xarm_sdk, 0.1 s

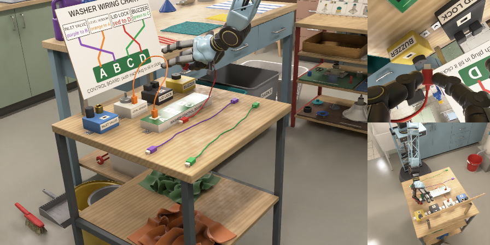R 959 -177 122, 81 -18 -56, 48 76 44, 12, tips 0 -20 176, 30 95 176, 0 15 178, -30 95 176. Base. Camera 40 1140 619, 53 -74 -41, -82 -57 -5
arm.set_servo_cartesian([959.1, -177.4, 122.1, 142.0, 44.3, 119.3])
arm.set_gripper_position(65)
arm.move_thumb(0.0, -20.3, 175.6)
arm.move_index(30.3, 94.7, 176.1)
arm.move_middle(0.0, 14.7, 177.5)
arm.move_ring(-30.3, 95.0, 176.0)
base.move(0.0, 0.0, 0.0)

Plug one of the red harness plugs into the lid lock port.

arm.set_servo_cartesian([968.3, -165.8, 123.8, 153.4, 49.6, 139.2])
arm.set_gripper_position(3)
arm.move_thumb(0.0, -9.5, 171.7)
arm.move_index(30.3, 95.1, 176.4)
arm.move_middle(0.0, -0.8, 171.0)
arm.move_ring(-30.3, 94.4, 175.6)
